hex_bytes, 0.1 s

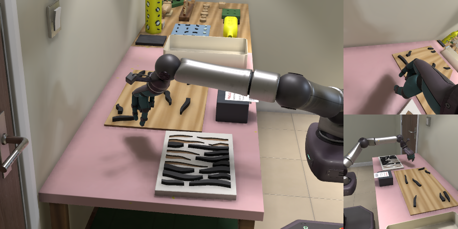R -88 702 1458, -10 99 -6, -48 0 88, 15, tips 15 25 124, 15 68 125, 6 43 74, -10 40 66, -21 39 59. Base. Camera 774, 1 42 91, 100 -2 0

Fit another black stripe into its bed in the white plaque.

81790D81D7EE81D8A7DFD7FC7E780D7FE81A80D80080D80F80080081C7F3800810800800800
